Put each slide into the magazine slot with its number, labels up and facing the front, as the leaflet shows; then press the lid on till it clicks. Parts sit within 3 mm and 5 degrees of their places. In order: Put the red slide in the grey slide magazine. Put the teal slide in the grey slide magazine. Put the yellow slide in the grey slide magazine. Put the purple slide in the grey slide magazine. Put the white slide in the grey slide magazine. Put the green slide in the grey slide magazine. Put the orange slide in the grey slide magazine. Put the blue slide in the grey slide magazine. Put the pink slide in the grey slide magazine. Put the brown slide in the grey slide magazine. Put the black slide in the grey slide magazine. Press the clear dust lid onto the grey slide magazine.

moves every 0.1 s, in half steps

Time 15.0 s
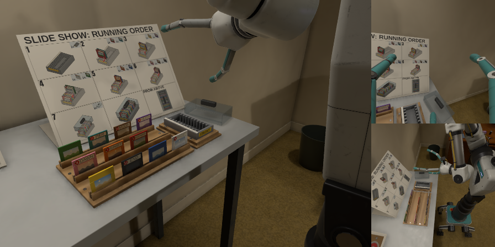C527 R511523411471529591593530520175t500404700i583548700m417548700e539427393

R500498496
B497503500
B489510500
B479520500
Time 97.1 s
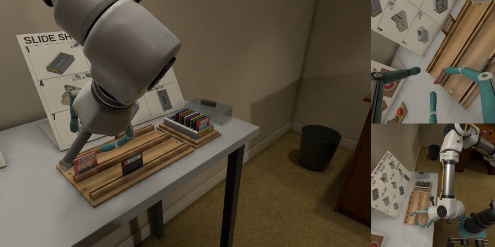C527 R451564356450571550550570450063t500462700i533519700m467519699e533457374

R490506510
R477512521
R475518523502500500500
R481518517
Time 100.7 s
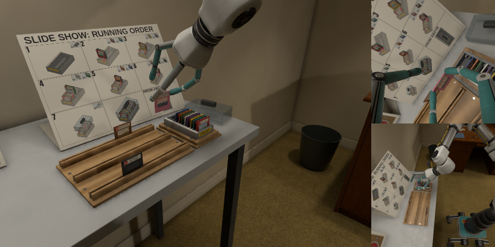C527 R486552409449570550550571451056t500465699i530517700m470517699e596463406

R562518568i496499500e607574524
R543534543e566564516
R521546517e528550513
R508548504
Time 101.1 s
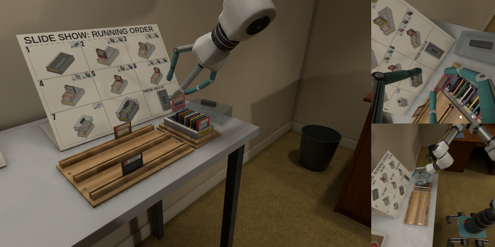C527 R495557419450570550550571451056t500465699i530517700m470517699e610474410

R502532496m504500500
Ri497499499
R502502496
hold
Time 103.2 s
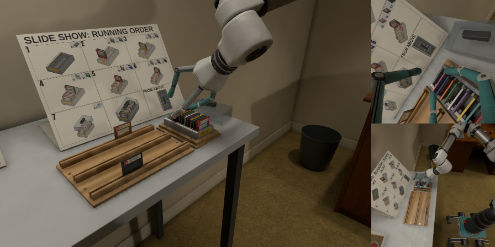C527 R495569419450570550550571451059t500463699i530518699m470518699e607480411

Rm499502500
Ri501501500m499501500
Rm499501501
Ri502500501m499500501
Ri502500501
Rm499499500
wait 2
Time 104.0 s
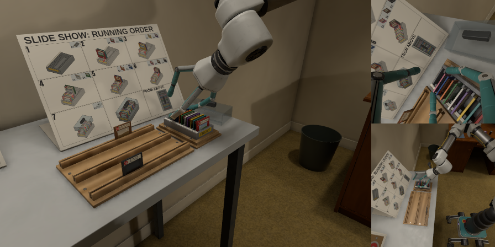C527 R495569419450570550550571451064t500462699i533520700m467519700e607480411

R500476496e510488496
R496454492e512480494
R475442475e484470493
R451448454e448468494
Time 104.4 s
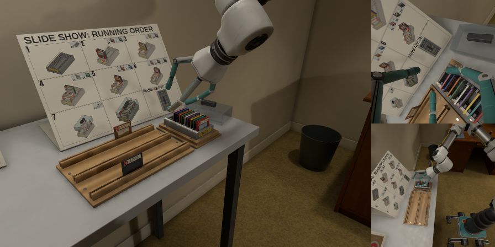C527 R493562417449570550550571451064t500462699i533520700m467519700e607476411

R428468434e406470493
R415484421e384478490
R409496415500500502500e374482484
R409500415
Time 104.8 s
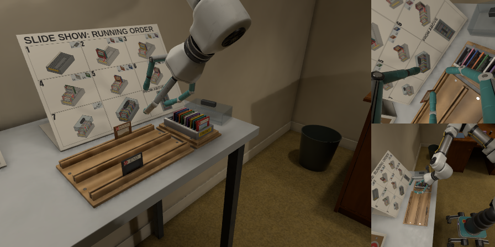C527 R480559406450570550550571451064t500462699i533520700m467519700e587471409

R411504417
R416508425e393504472
R436518450
R457524477502500502500
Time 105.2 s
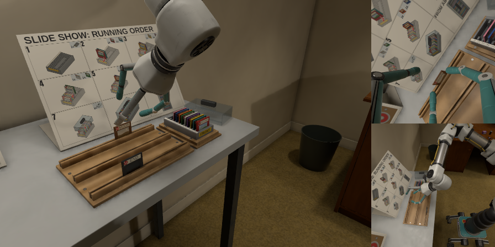C527 R466561393449570550550571451064t500462699i533520700m467519700e567471404

R480520495
R494510500
hold
hold
hold
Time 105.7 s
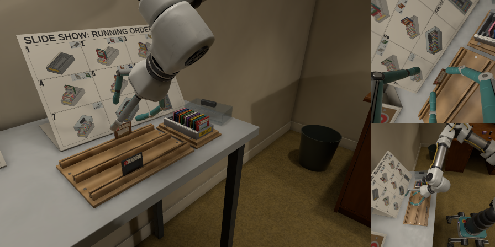C527 R463564393449569551549572451064t500462699i533520700m467519700e564473403

R490504510
R479510519
R475516523
R481518515
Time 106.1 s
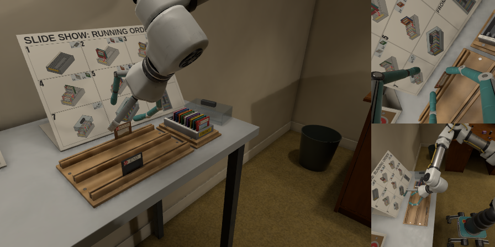C527 R460566396449569551549572451064t500462699i533520700m467519700e563475404

R490518506
R496518500
R498512498
R500506498
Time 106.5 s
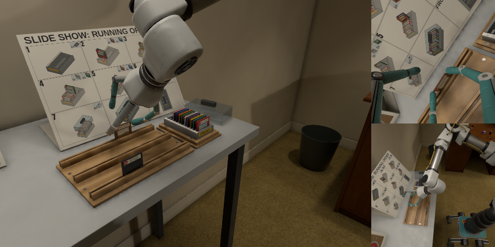C527 R459569397449569551549572451064t500462699i533520700m467519700e562477404

hold
Rt500502500i498498500m503499500
Ri497498499
Rt500506499i492495498m509495498
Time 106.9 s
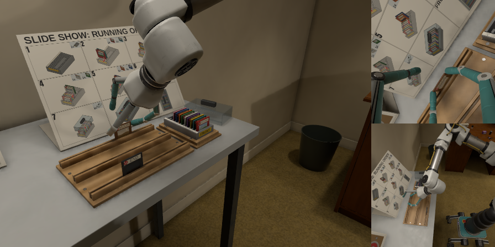C527 R459570397449569551549572451060t500463699i532518699m469518700e562478404

Rt500503500i498499500m502499500
Rt500503500i496498500m505497499
Rt500505499i490495498m510496498
Rt500499500i499501500m500501500
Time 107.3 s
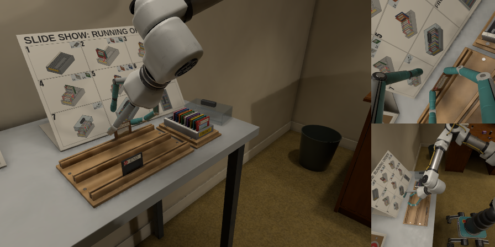C527 R459570397449569551549572451052t500469698i530515699m471515699e562478404

Rt500498501
Rm500503501
hold
hold
hold
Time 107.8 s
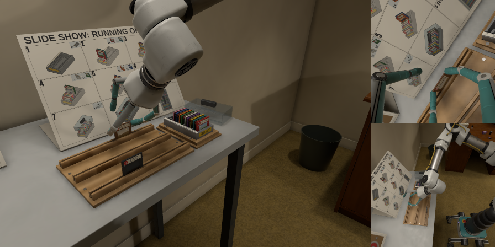C527 R459570397449569551549572451057t500466700i530518699m469518700e562478404

R500472498i498500501e510480498
R502444498m502500500
R510410504
R526400515
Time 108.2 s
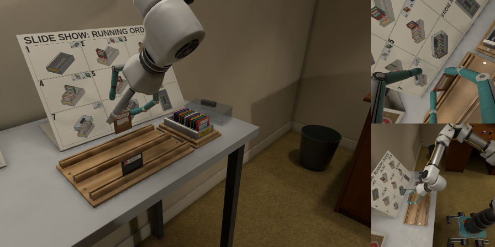C527 R460560398449569551549572451057t500466700i530518701m469518700e565473403

R555422538i498499499m502499499e591466519
R584458557m503499499e613484526
R602484571e635502530
R608494576e641518527
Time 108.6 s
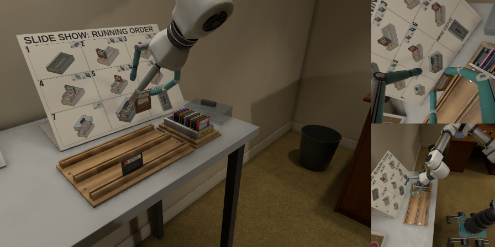C527 R474552408449569551549572451056t500466700i530517700m470518699e583468407

R608496576e647526521
R602500569m503499500e640532513
R580516551i497499499e608534508
R555534532e564532504
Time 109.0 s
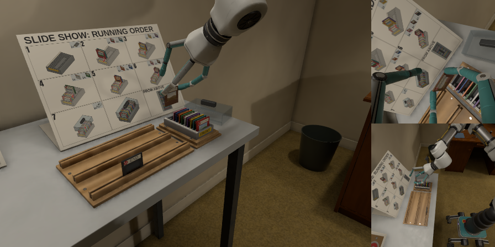C527 R490553419448569551549572451056t500466700i530517700m470517700e606473410

R528548511e526528505
R512548500i497500499m503499499e506524506
R504534494
hold
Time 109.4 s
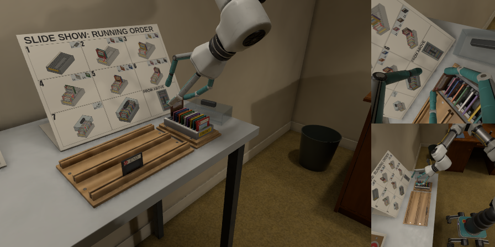C527 R493561421449569551549572451056t500466700i530517699m470517699e609477411

hold
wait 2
R500502498i496500500
R500506498502498500500
R500512496
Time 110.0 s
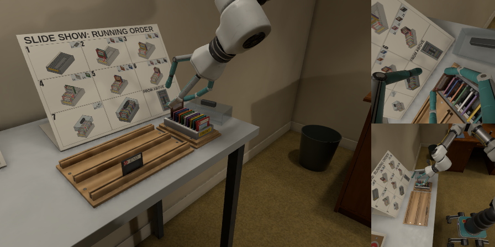C527 R493562421449569551549572451056t500466700i530518699m470517699e608478411

R500514496i496499500
R500518496
R500522498
R500524498
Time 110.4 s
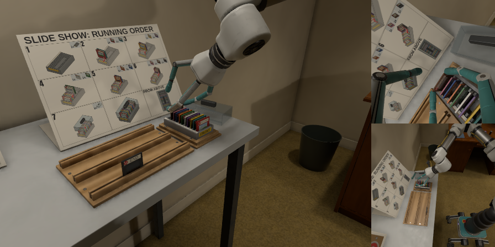C527 R493566421448569551549572452056t500466700i530518700m470517699e608480411

R500522498m504500500
R500514496
R500506496i496499499
hold
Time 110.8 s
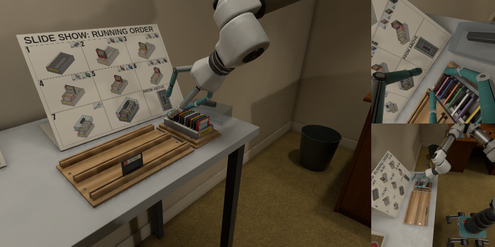C527 R493569421448569551549572452056t500466700i530518700m470517700e607481412

Ri496498499
hold
Ri497499499
Rt500497500i499501500m502500499
